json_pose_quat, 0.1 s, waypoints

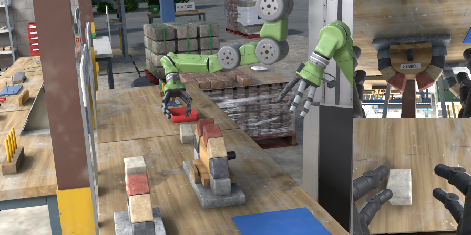R 216 -572 124, 52 45 -73, 66 -75 0, 58, tips 18 -37 146, 18 37 147, -18 37 147, -18 -37 147. L 401 -13 249, 31 -43 -85, 81 59 0, 126, tips 19 74 147, 18 -74 147, -18 -75 147, -18 74 147. Base. Camera 1828 535 652, -79 -55 -27, -55 83 -6
{"right": {"position": [0.216, -0.572, 0.124], "rotation": [0.129, -0.870, -0.327, -0.345], "gripper": 0.058, "thumb": [0.018, -0.037, 0.146], "index": [0.018, 0.037, 0.147], "middle": [-0.018, 0.037, 0.147], "ring": [-0.018, -0.037, 0.147]}, "left": {"position": [0.401, -0.013, 0.249], "rotation": [0.245, 0.436, 0.857, -0.124], "gripper": 0.126, "thumb": [0.019, 0.074, 0.147], "index": [0.018, -0.074, 0.147], "middle": [-0.018, -0.075, 0.147], "ring": [-0.018, 0.074, 0.147]}, "base": [0.000, 0.000, 0.000]}

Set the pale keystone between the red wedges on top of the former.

{"right": {"position": [0.176, -0.574, 0.088], "rotation": [0.129, -0.869, -0.326, -0.348], "gripper": 0.059, "thumb": [0.018, -0.038, 0.146]}, "left": {"position": [0.401, -0.012, 0.249], "rotation": [0.244, 0.437, 0.857, -0.121], "thumb": [0.019, 0.075, 0.147], "middle": [-0.018, -0.074, 0.147]}, "base": [0.001, 0.000, 0.001]}
